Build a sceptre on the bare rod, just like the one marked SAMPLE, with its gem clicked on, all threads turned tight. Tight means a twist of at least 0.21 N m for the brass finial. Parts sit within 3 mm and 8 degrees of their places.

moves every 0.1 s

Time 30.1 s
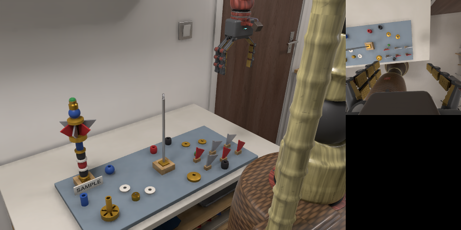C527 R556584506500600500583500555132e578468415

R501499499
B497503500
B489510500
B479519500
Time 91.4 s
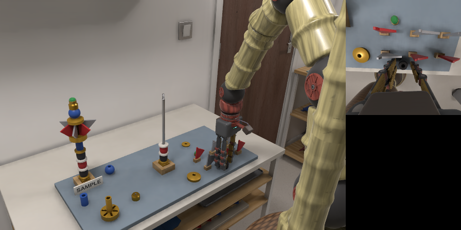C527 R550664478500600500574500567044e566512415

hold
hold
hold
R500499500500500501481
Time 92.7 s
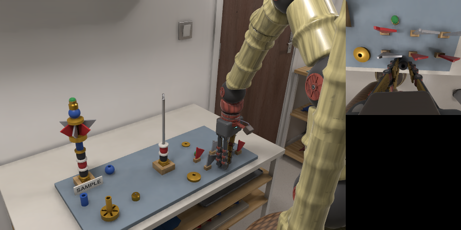C527 R550661478500600500574500567028e566512415

R496457500501499500500
R493447499500497500500
R488440500500495500500
R483438500499494500500
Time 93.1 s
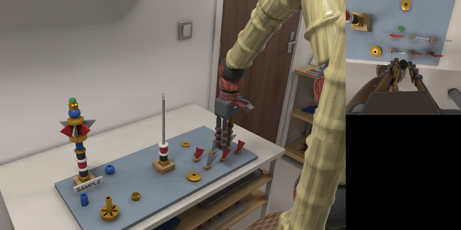C527 R546640477499600501571500571028e568504402

R477438500499492500500
R472440499499490500500
R466443499500489500500
R462446498500487500500
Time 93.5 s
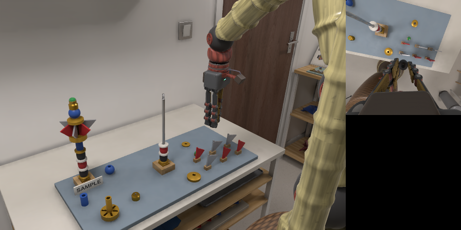C527 R534616477500600501560499580028e568499391

R458448498499485500500
R456451498499484500500
R453454498499484500500
R451456498499483501500
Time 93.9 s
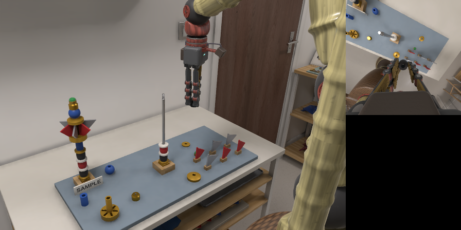C527 R516597476501600500541499591028e565498389

R452459498500483501500
R454465498500483501500
R459473498500485501500
R466483499499488501500
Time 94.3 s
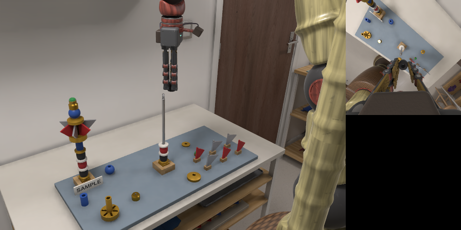C527 R498584475500600501520499598028e559498391

R478495499499492501500
R488505499500495501500
R496506499
hold
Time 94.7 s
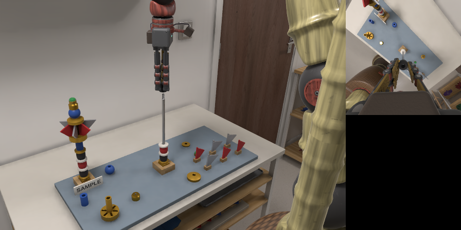C527 R492586475500600500514500599028e556500393

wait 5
R502499500
hold
hold
hold
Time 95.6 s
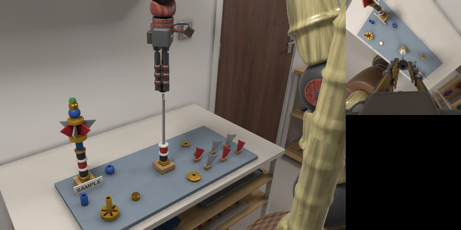C527 R493586475500600500514500599028e556500393

R503504499
R503510499
R502514499
R501513500
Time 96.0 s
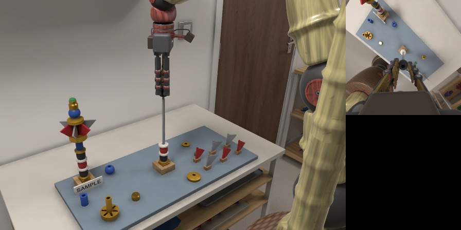C527 R493590475500600500514500599028e556500394

R501515500
R502517499
R502522499500499503500
R502526499501500506500
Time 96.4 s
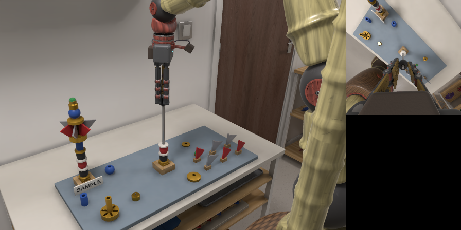C527 R493599475497600500513500599028e555501395

R504525500502500511500
R505521499502500517500
R505516499503500520500
R505515499503500520500
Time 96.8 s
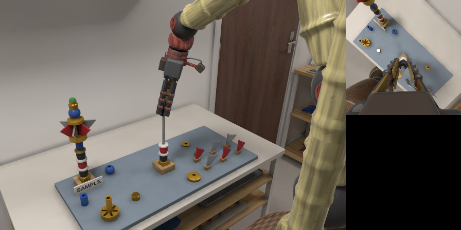C527 R494608475475597503513500599028e561500392

R504518499503500520500
R504523500503500518500
R504532500502501512500
R503538500
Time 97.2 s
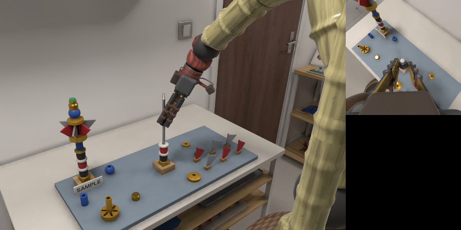C527 R494619475455589506514500599028e565501391

R501543499
R500541499
R501532499
R502521499
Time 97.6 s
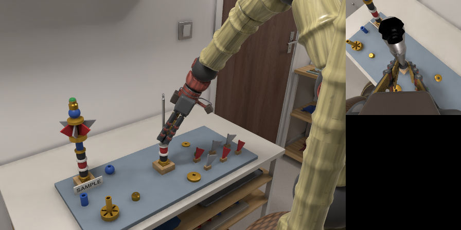C527 R494635475455589506514500599028e561505399

R502509499
R501502499
hold
hold
hold
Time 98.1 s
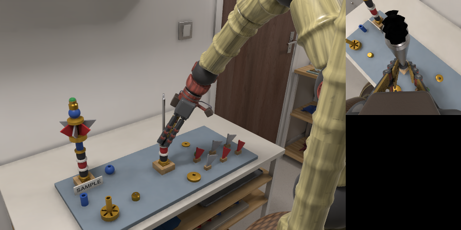C527 R494637475455589506514500599028e560506400

hold
R501498499500500500510
hold
hold
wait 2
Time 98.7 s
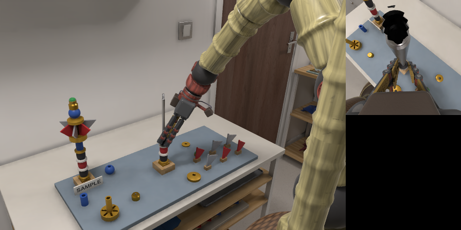C527 R494637475455589506514500599031e560506400

hold
hold
hold
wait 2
R511494499500499500511
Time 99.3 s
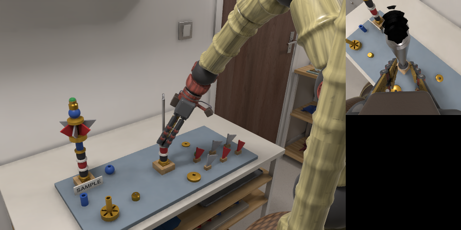C527 R494637475455589506514500599038e560506400

R523489499
R537484503500500498500
R544486510499500495500
R541493523499500491500
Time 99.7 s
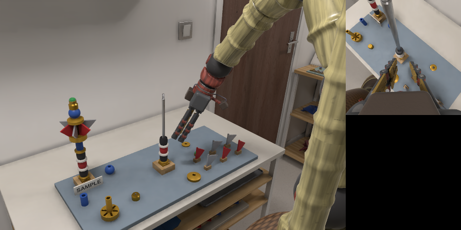C527 R509632477459591505513500599041e566504397

R532505535498500488500
R519518547497500485500
R508527554498500483500
R501533556498500482500
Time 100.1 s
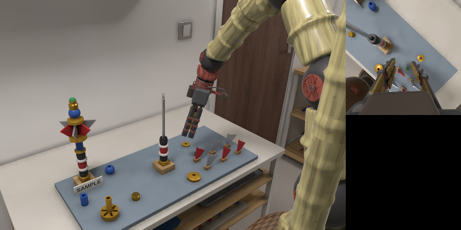C527 R516640497478598502513501599049e561510413

R498533552499500483500
R498531544500501485500
R498527534500501489500
R498522522501500493500
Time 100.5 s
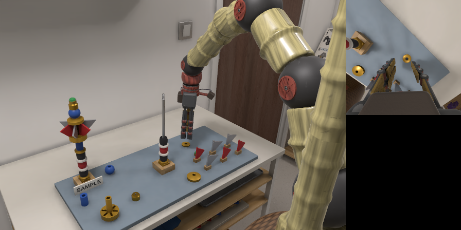C527 R515652514497600499514502599049e551524432

R499517513501500496500
R500509505
R500502501501500499500
hold
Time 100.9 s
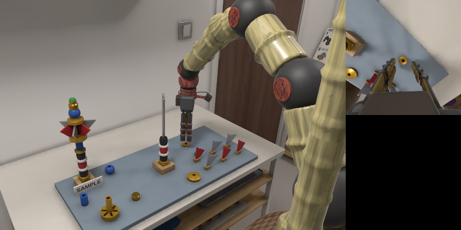C527 R515656516500600500513500599049e549529436

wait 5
R500498499
hold
hold
R500509499
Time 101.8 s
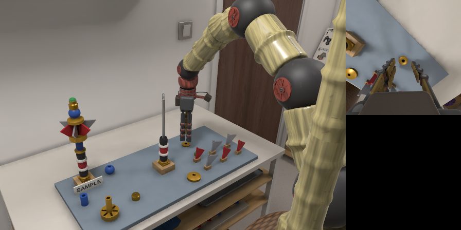C527 R515656516500600500513500599049e549529436

R500520498
R500525498
R500518500
R501509499
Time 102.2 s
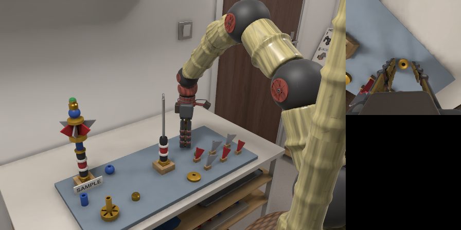C527 R514665517500600500513500599049e547533439

hold
hold
hold
R500499500500500500482
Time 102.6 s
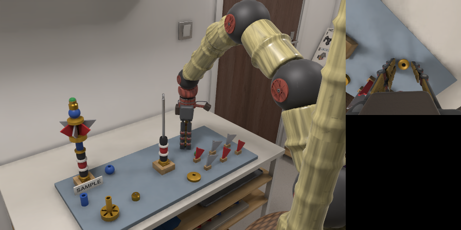C527 R515665516500600500513500599049e547533439

hold
hold
hold
hold
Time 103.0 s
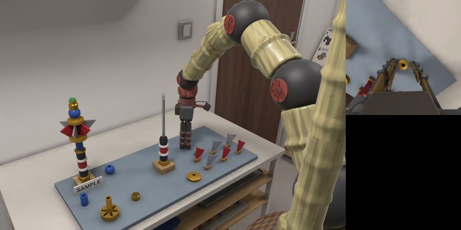C527 R515666516500600500513500599047e547533439

hold
hold
hold
hold
hold
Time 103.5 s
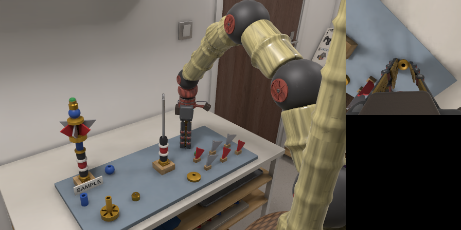C527 R515666516500600500513500599034e547533439

R500486498
R499472497
R495453495
R492443491
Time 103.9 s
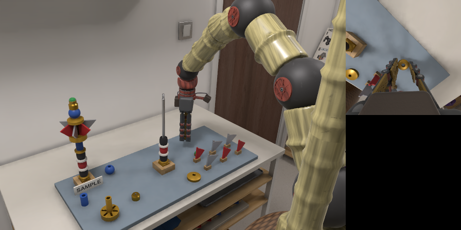C527 R513653515500600500513500599034e548528435

R487436488
R484435483
R480436480
R478437477
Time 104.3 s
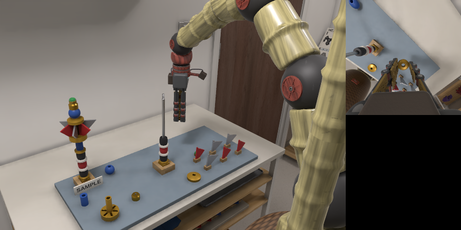C527 R507628508500600501513499599034e550517423

R476439475
R475439473
R475440471
R477441469
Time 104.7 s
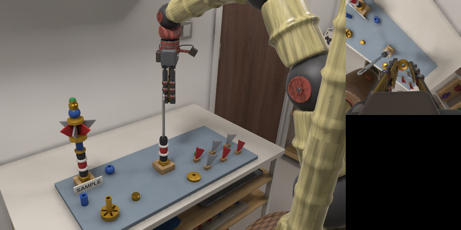C527 R496604497500600501513499599034e550509411

R480446467
R484453465
R493467464
R501480464
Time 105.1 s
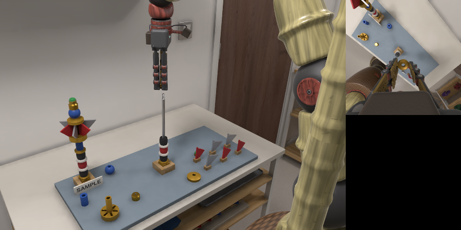C527 R491587482500600501513499599034e552503400

R505494470
R505500479
R503502490
hold
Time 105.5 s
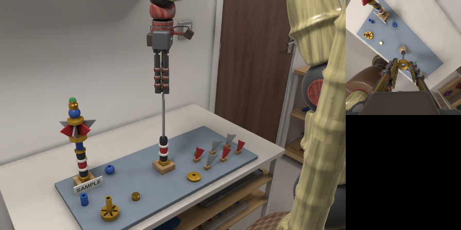C527 R492588475500600500513500599034e555500393

hold
hold
hold
R502498499
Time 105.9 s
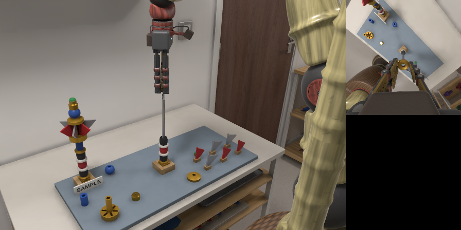C527 R492587475500600500513500599034e555500393

hold
R502499500
R503498500
hold
hold
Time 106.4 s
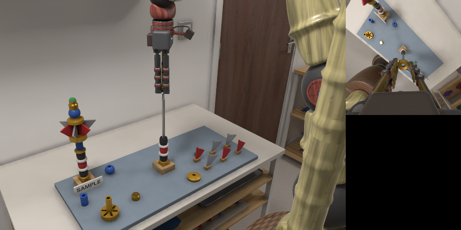C527 R493587475500600500513500599034e556500393

hold
R501504500
R501509500
R502513500
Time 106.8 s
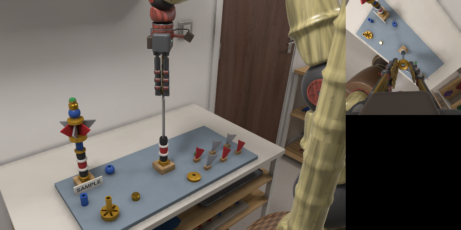C527 R493590475500600500513500599034e555501394

R502513500
R502513499
R502514499501500501500
R502516499501500505500
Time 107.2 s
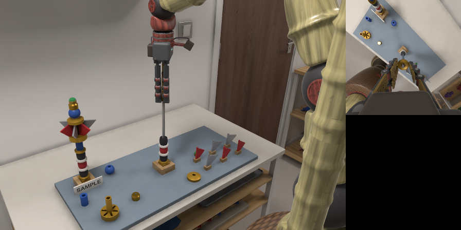C527 R493597475499600500513500599034e555501394

R503519499501500510500
R504519499502500514500
R504516499502500517500
R504514499503500518500
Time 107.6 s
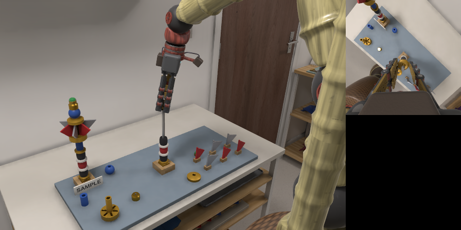C527 R493604475479598502513500599034e560500392

R504514500503500519500
R504518500503500518500
R505522500502500516500
R504529500501501510500
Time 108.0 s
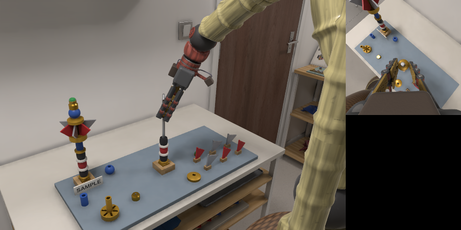C527 R494613475457590506513500599034e565500389

R502535500501501505500
R501539499
R501537498
R501528498
